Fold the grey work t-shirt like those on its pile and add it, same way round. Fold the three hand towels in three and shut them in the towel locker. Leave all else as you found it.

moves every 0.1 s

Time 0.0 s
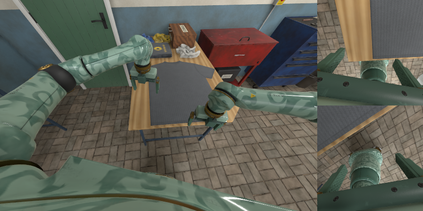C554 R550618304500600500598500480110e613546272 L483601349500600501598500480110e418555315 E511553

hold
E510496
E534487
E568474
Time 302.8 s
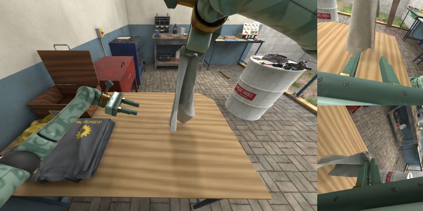C543 R525525349501563578522424561004e591515293 L475588340594534498498500400044e395585276 E500542

R500499499 L500500499
L501500498
R500499499
hold
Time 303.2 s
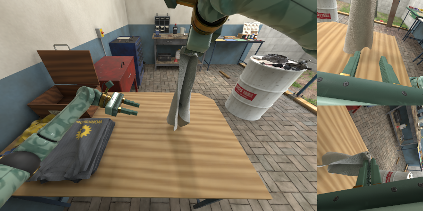C543 R525525349501563578522424561004e591515293 L475588339594534498498500400044e395585275 E500542

hold
R500499499
hold
hold
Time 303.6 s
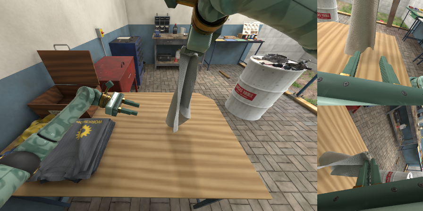C543 R525525348501563578522424561004e591515293 L475588339594534498498500400044e395585275 E500542

hold
hold
hold
hold
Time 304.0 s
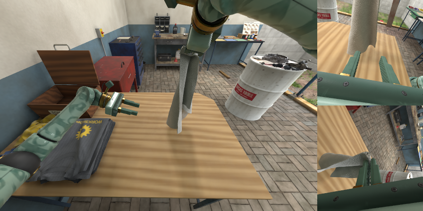C543 R525525348501563578522424561004e591515293 L475588339594534498498500400044e395585275 E500542

hold
hold
hold
hold
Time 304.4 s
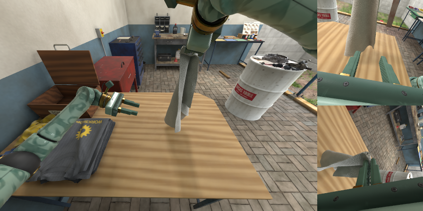C543 R525525348501563578522424561004e591515293 L475588339594534498498500400044e395585275 E500542

hold
hold
hold
hold
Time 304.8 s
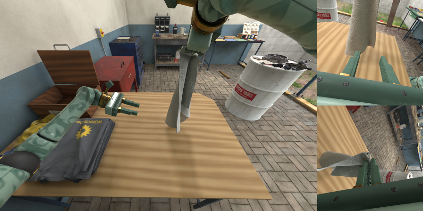C543 R525525348501563578522424561004e591515293 L475588339594534498498500400044e395585275 E500542

hold
hold
hold
hold
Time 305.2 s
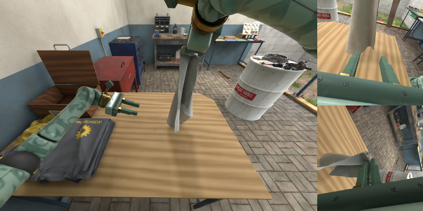C543 R525525348501563578522424561004e591515293 L475588339594534498498500400044e395585275 E500542

hold
hold
hold
hold
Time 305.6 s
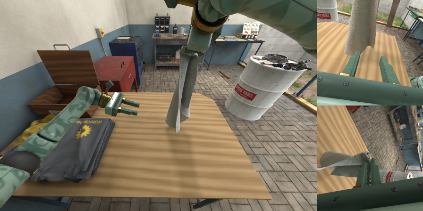C543 R525525348501563578522424561004e591515293 L475588339594534498498500400044e395585275 E500542

hold
hold
hold
hold
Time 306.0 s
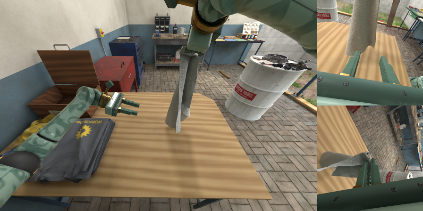C543 R525525348501563578522424561004e591515293 L475588339594534498498500400044e395585275 E500542

hold
hold
hold
hold
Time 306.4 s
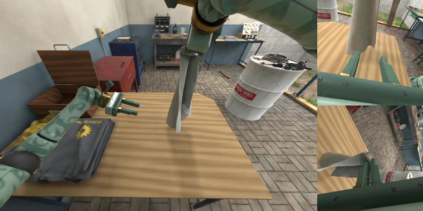C543 R525525348501563578522424561004e591515293 L475588339594534498498500400044e395585275 E500542

hold
hold
hold
hold
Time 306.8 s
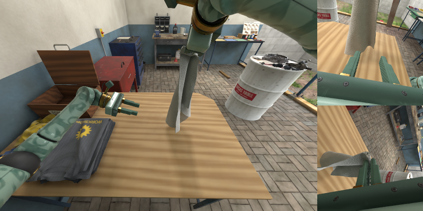C543 R525525348501563578522424561004e591515293 L475588339594534498498500400044e395585275 E500542

hold
hold
hold
hold
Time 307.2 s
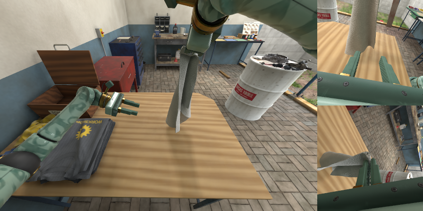C543 R525525348501563578522424561004e591515293 L475588339594534498498500400044e395585275 E500542

hold
hold
hold
hold
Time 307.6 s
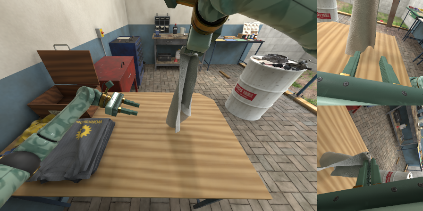C543 R525525348501563578522424561004e591515293 L475588339594534498498500400044e395585275 E500542

hold
hold
hold
hold
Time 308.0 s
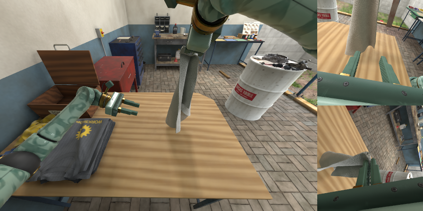C543 R525525348501563578522424561004e591515293 L475588339594534498498500400044e395585275 E500542

hold
hold
hold
hold
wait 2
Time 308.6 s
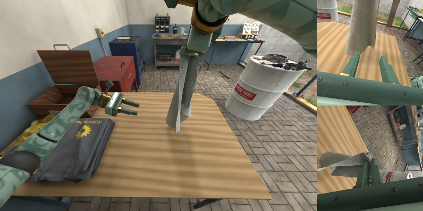C543 R525525348501563578522424561004e591515293 L475588339594534498498500400044e395585275 E500542

hold
R500499499500501501500
R500499499500505506500
R500499499500510512500
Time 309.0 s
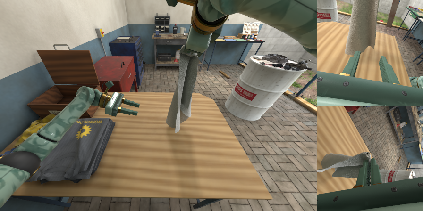C543 R525525348502563578529425560004e591514292 L475588339594534498498500400044e395585275 E500542

R500499499500516519500e499499500
R500500499500519524500
R500500500500521527500
R501499499500523528500
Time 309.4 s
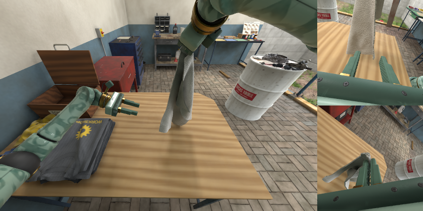C543 R525525348502563578569443545004e591513292 L475588339594534498498500400044e395585275 E500542

R501499499500523528500
R500499499500521526500 L500500499
R500500499500518523500
R500499499500515519500
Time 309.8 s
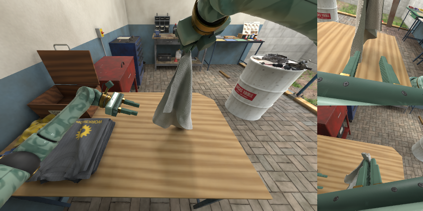C543 R525525348502563578594472520004e592511290 L475588339594534498498500400044e395585275 E500542

R500499499500511514500
R500499499499507509500
R500500500500504505500
hold
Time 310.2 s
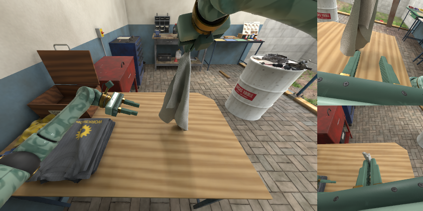C543 R525525349502563578598484511004e592510290 L475588339594534498498500400044e395585275 E500542

hold
hold
hold
R500499499
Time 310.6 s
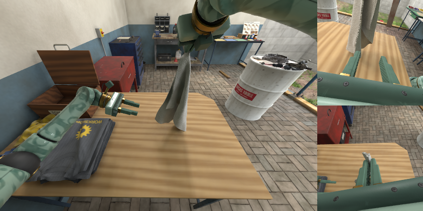C543 R525525348502563578598484511004e592510290 L475588339594534498498500400044e395585275 E500542

hold
hold
hold
hold
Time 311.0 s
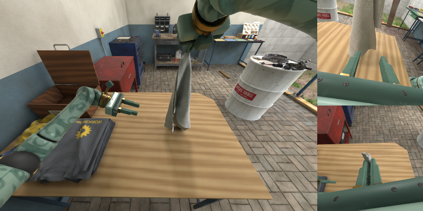C543 R525525348502563578598484511004e592510290 L475588339594534498498500400044e395585275 E500542

hold
hold
hold
hold
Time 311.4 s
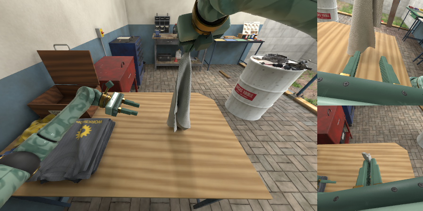C543 R525525348502563578598484511004e592510290 L475588339594534498498500400044e395585275 E500542

hold
hold
hold
hold
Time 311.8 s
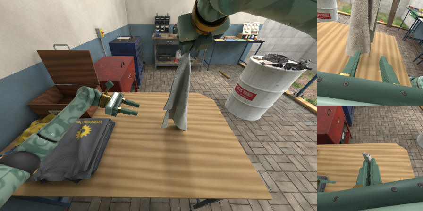C543 R525525348502563578598484511004e592510290 L475588339594534498498500400044e395585275 E500542

hold
hold
hold
hold
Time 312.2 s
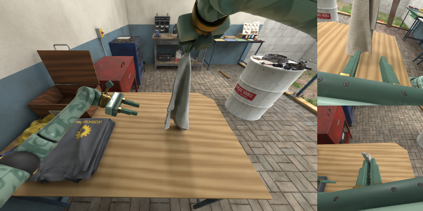C543 R525525348502563578598484511004e592510290 L475588339594534498498500400044e395585275 E500542

hold
hold
hold
hold
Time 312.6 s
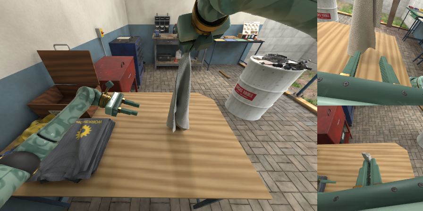C543 R525525348502563578598484511004e592510290 L475588339594534498498500400044e395585275 E500542

hold
hold
hold
hold
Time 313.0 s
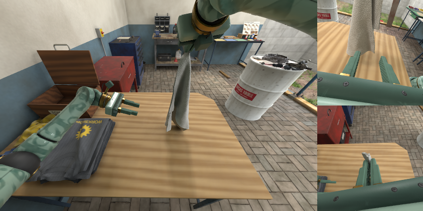C543 R525525348502563578598484511004e592510290 L475588339594534498498500400044e395585275 E500542

hold
hold
hold
hold
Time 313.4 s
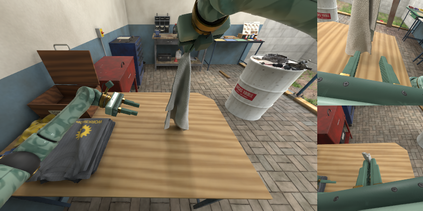C543 R525525348502563578598484511004e592510290 L475588339594534498498500400044e395585275 E500542

hold
hold
hold
hold
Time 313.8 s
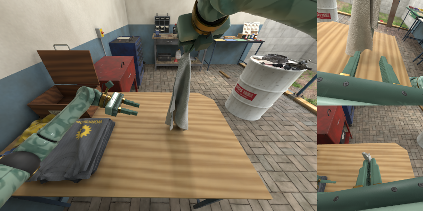C543 R525525348502563578598484511004e592510290 L475588339594534498498500400044e395585275 E500542

hold
hold
hold
hold
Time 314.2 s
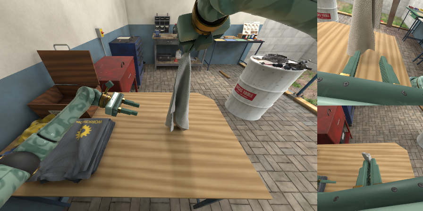C543 R525525348502563578598484511004e592510290 L475588339594534498498500400044e395585275 E500542

hold
hold
hold
hold
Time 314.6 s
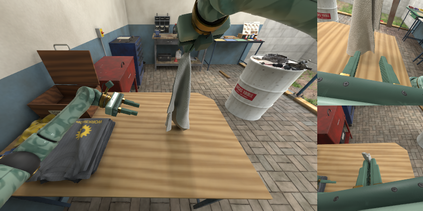C543 R525525348502563578598484511004e592510290 L475588339594534498498500400044e395585275 E500542

hold
hold
hold
hold
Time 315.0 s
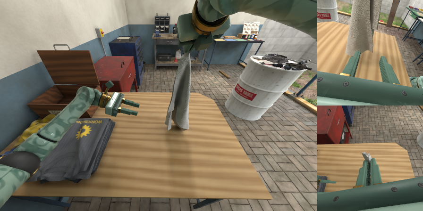C543 R525525348502563578598484511004e592510290 L475588339594534498498500400044e395585275 E500542

hold
hold
hold
hold
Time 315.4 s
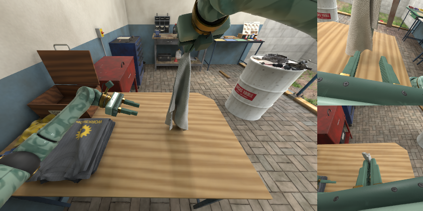C543 R525525348502563578598484511004e592510290 L475588339594534498498500400044e395585275 E500542

hold
hold
hold
hold
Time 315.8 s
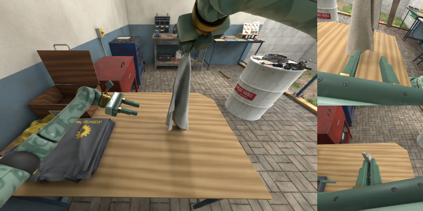C543 R525525348502563578598484511004e592510290 L475588339594534498498500400044e395585275 E500542

hold
hold
hold
hold
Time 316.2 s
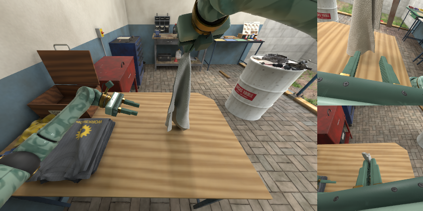C543 R525525348502563578598484511004e592510290 L475588339594534498498500400044e395585275 E500542

hold
hold
hold
hold
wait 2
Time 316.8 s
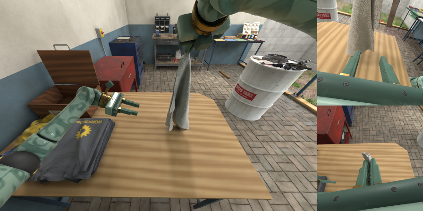C543 R525525348502563578598484511004e592510290 L475588339594534498498500400044e395585275 E500542

hold
hold
hold
hold
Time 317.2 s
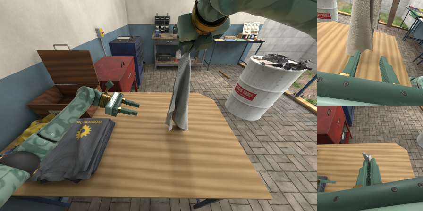C543 R525525348502563578598484511004e592510290 L475588339594534498498500400044e395585275 E500542

hold
hold
hold
hold
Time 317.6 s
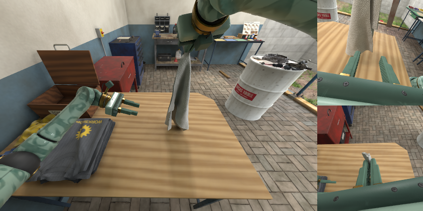C543 R525525348502563578598484511004e592510290 L475588339594534498498500400044e395585275 E500542

hold
hold
hold
hold
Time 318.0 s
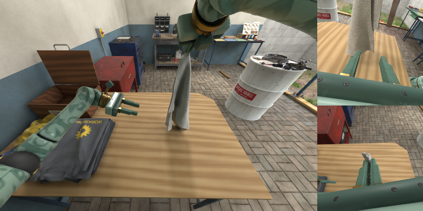C543 R525525348502563578598484511004e592510290 L475588339594534498498500400044e395585275 E500542

hold
hold
hold
hold
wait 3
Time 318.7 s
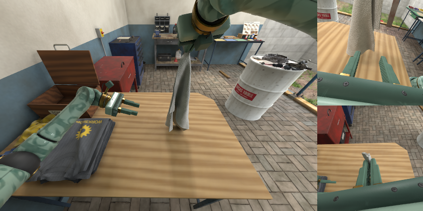C543 R525525348502563578598484511004e592510290 L475588339594534498498500400044e395585275 E500542

hold
hold
hold
hold
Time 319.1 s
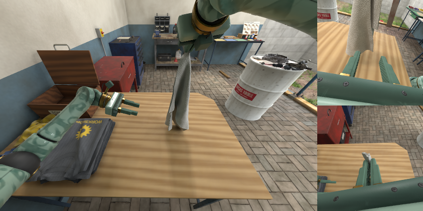C543 R525525348502563578598484511004e592510290 L475588339594534498498500400044e395585275 E500542

hold
hold
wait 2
L510493488500493500500
L520487477500486500497
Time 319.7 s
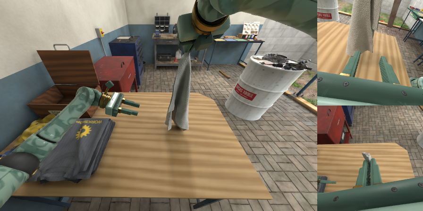C543 R525525348502563578598484511004e592510290 L477587338594534501501500400044e394586273 E500542

L523485473500483499500
L523487476501483499500e492509478
L522489481501483499500
L521490484500483499496
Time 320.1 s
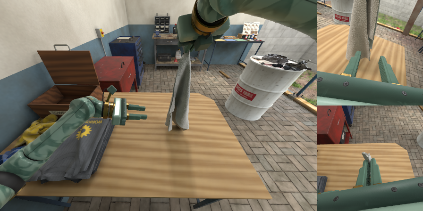C543 R525525349502563578598484511004e592510290 L486582328591533525527500404041e389590265 E500542

L519493487500484499500
L519494491501484499500
L518496496501483499500
L517497499501483499496
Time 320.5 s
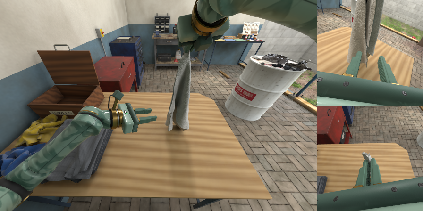C543 R525525349502563578598484511004e592510290 L494579324583531546549500413037e395596263 E500542

L515499502500489499500
L516501504500496500497
L516504507
L515506510
